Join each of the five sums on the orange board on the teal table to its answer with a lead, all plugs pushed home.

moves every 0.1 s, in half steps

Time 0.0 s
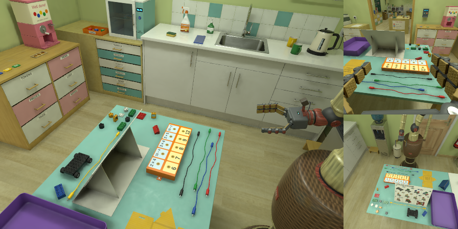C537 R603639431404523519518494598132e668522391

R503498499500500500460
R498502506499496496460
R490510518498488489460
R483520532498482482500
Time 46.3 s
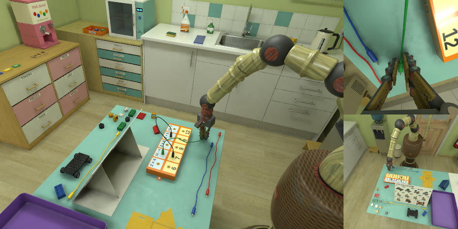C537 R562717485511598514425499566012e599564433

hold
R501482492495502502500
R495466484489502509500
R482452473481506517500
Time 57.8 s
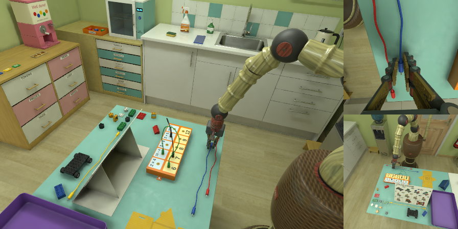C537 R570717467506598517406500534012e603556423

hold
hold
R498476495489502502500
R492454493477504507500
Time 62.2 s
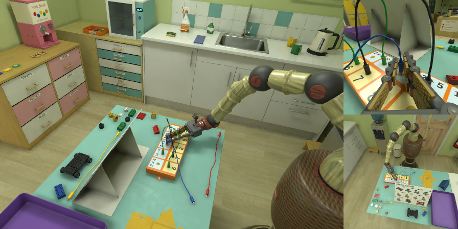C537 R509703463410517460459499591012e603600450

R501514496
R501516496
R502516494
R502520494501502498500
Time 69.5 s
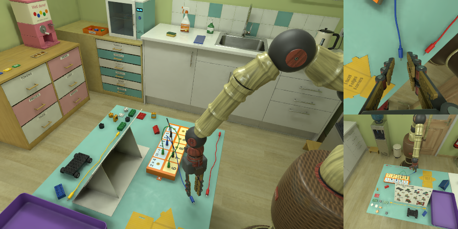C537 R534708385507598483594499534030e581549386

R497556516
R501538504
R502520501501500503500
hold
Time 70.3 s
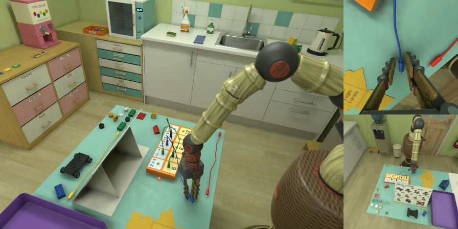C537 R533717387507598483594499534024e577556388

hold
hold
hold
hold
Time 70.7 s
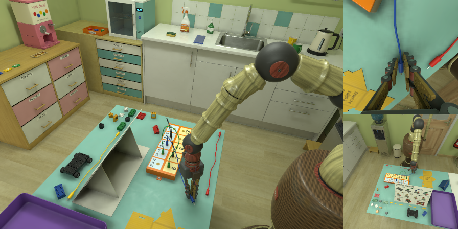C537 R534718388507598483594499534013e577556388

hold
hold
hold
hold
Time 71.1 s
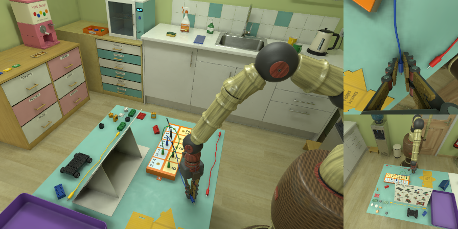C537 R534718388507598483594499534012e577556388

R500482506505500504500
R499464516514500507500
R501452540524500510500
R505450565532500511500
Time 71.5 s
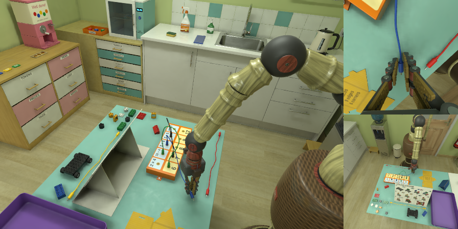C537 R533713390503600491594500534012e581550386

R504454580535502510500
R503458584536502512500
R502462585536502512500
R502464587536502512500
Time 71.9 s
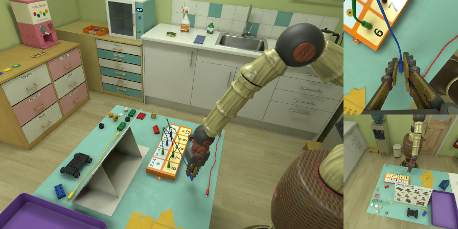C537 R534703410493598518594501533012e588543386

R502466592538502511500
R504468592540502512500
R504472594540500514500
R503476596540498514500
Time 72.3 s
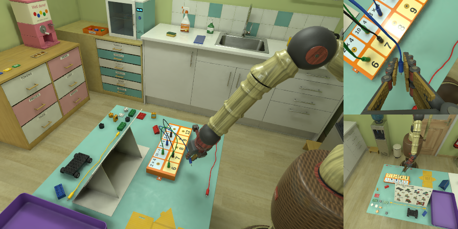C537 R534697429485588544595500533012e596545385

R503480596540498514500
R504484594540498514500
R505488595538496513500
R504490594537496515500
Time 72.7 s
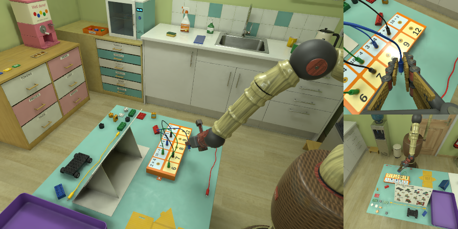C537 R534695449476571566594499535012e602554388

R504492594539494516500
R504496592539494516500
R503500590539494516500
R501500589537494517500
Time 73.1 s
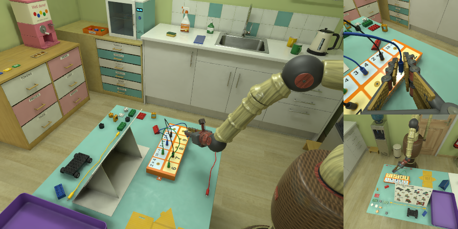C537 R534694469466548581592499539012e603568394

R497506583537496517500
R492510573537498517500
R490516554531498515500
R493518533520498509500
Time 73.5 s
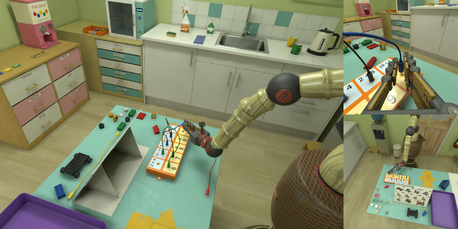C537 R532697484461525589592500540012e600587402

R497510516511498504500
R500500506
R504496501
hold
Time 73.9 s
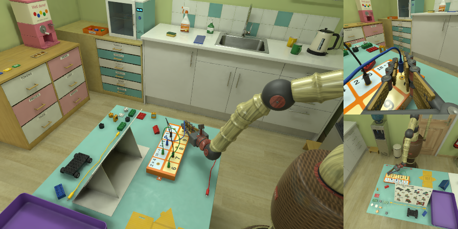C537 R531699487459518590591500541012e599592404

Re506516494
Re506516494
hold
hold
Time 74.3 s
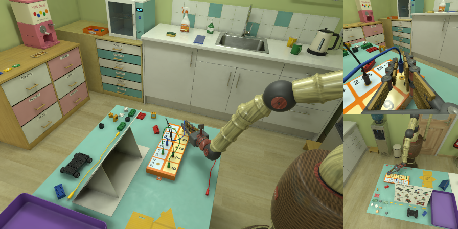C537 R532699487459518590591500541012e600593403

hold
hold
R502504501
R501510503
R501510503
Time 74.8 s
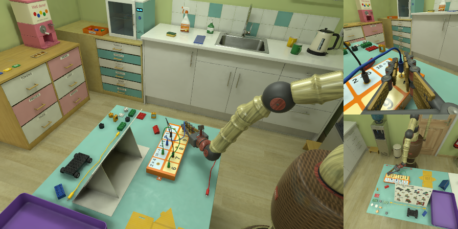C537 R531701488459518590591499541012e600594404

R502504501
R503504499
R503504499
R503504499
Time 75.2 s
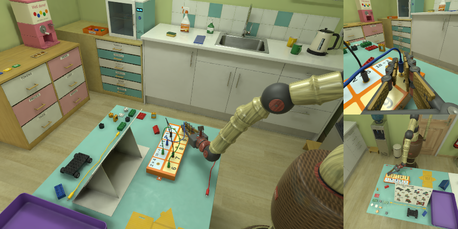C537 R531702488460517590591500541012e599595404

R503508499
hold
hold
hold
hold
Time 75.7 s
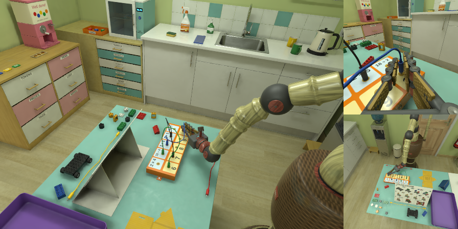C537 R532703488460517590591499541012e599596404

R503504499
R503510497
R503514497
R504516495
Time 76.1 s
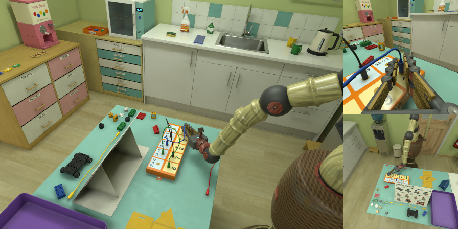C537 R532704487460516590591499541012e599598404

R504518495
R503522497
R505520498
hold
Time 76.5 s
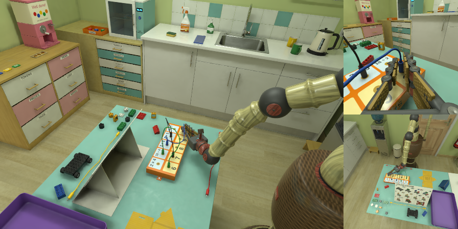C537 R532706487460515590591500541012e598600404

R505514498494500498500
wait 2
R503506497
R501498498494498498511
R501496498
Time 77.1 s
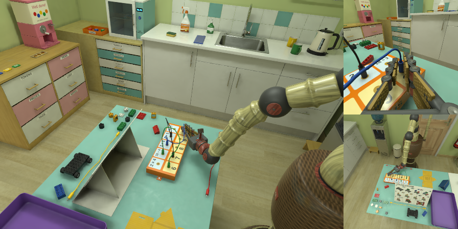C537 R532706487460516590591500541012e598599404

hold
R501496498498500499500
hold
hold
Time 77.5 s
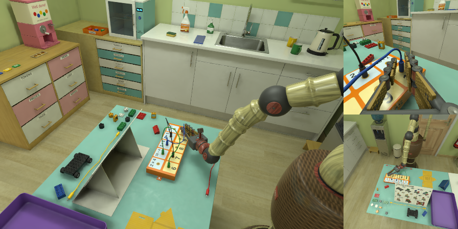C537 R531706487460518590591500541022e598598404

R503492497498500499508
R510484484492500497500
R516472465483500494500
R521466446474504489500
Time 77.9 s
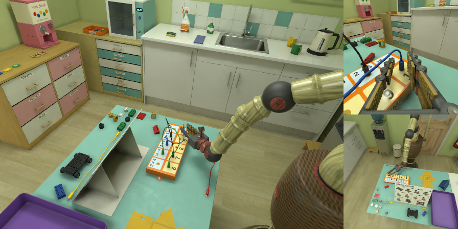C537 R533703484460524588591500541030e600591402

R523464432468508487500
R522468425467512486500
R518474424467516486500
R515480425466518488500
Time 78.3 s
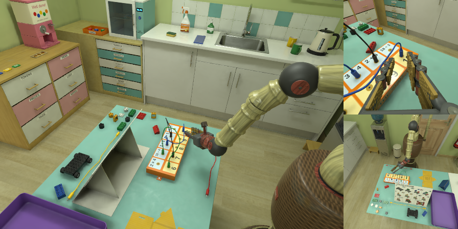C537 R538697468471548583594500533030e603570393

R515482425466518488500
R515482425465518490500
R513484424465518492500
R515486427465518492500
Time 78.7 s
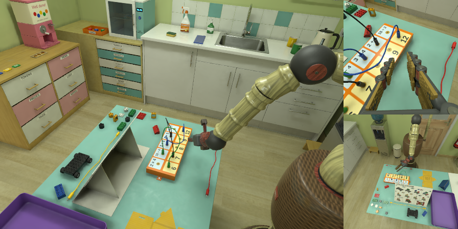C537 R541694451485569571598500521030e603555387

R515488427465520492500e494456487
R515490427466520495500
R517492426465518497500
R517496426463518498500
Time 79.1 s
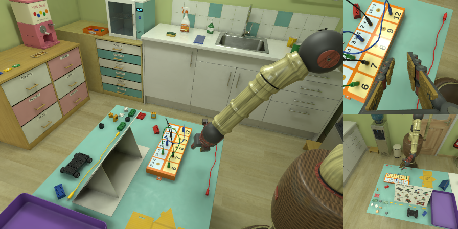C537 R544692435496585552600500507030e603545384

R517496426464518500500
R518500424464518500500
R520502422464518500500
R518504424463518502500
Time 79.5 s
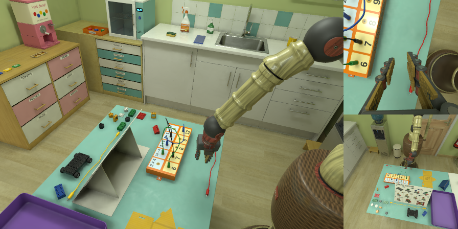C537 R548692418501596529600501493030e603538384

R518506424463518502500
R520508424463518504500
R522512425464518507500
R520516429464520507500
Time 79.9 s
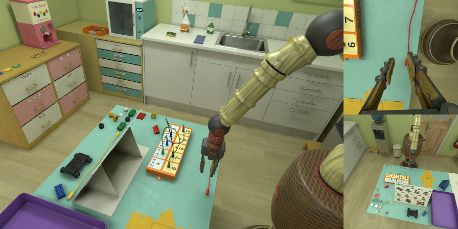C537 R551694401500600503598500480030e603535385

R518520436466520507500
R512528460474516508500
R508532482481510506500
R504520495
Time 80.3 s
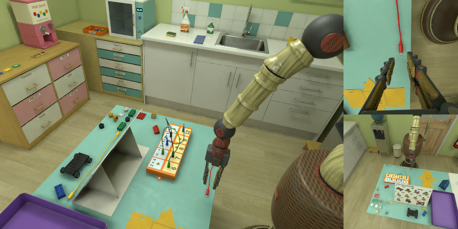C537 R554700392495599484595500468030e603538388

hold
hold
hold
hold
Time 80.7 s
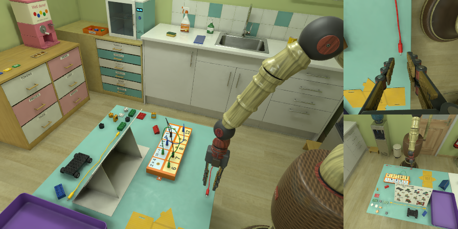C537 R554701392494598483595500468030e603539389

hold
R505498504
hold
hold
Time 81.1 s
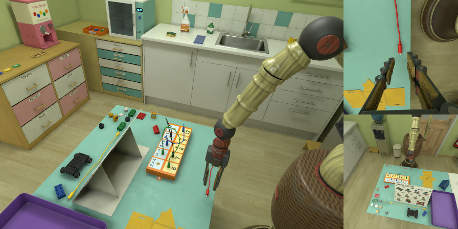C537 R554701392494598483595500468030e603539389

hold
R507528517500500500494
R512558534
R511568529
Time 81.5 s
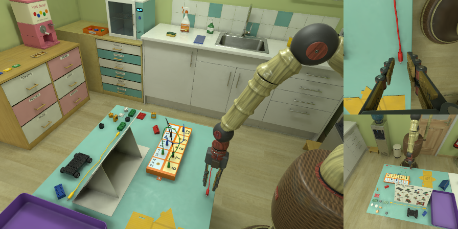C537 R555708395495598483595500468030e600544392

R506558515499500502500
R505538504
R504520499
hold
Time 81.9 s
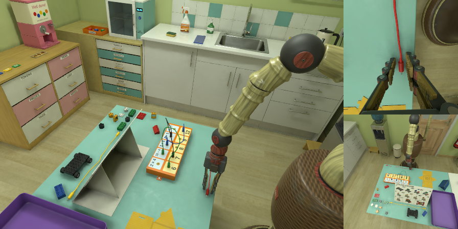C537 R556717397494598483595500468024e597552395

hold
R502504501500500500476
hold
hold
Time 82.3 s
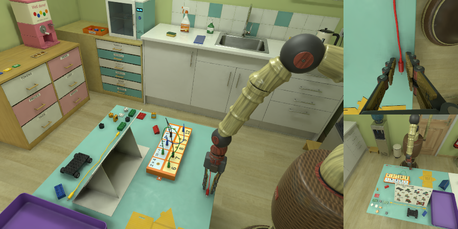C537 R556717397495598483595499468022e596552395

hold
hold
hold
R500500500
